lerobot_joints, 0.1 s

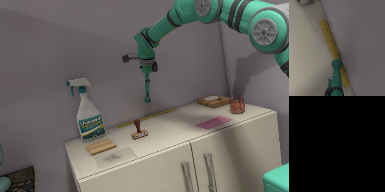R joints 78 35 17 55 -22 56 101, 197 -792 92, 0 -44 -90, -18 -89 43, 40. Torso joints 436. Camera 623 402 403, -32 -92 -22, -91 36 -19
{"j1.pos": 78.2, "j2.pos": 35.3, "j3.pos": 16.6, "j4.pos": 55.0, "j5.pos": -22.1, "j6.pos": 56.1, "j7.pos": 100.7, "grip.pos": 100, "t1.pos": 436.4}

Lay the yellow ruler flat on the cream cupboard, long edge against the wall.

{"j1.pos": 78.0, "j2.pos": 32.2, "j3.pos": 17.5, "j4.pos": 57.4, "j5.pos": -21.8, "j6.pos": 54.8, "j7.pos": 101.4, "grip.pos": 100, "t1.pos": 436.3}
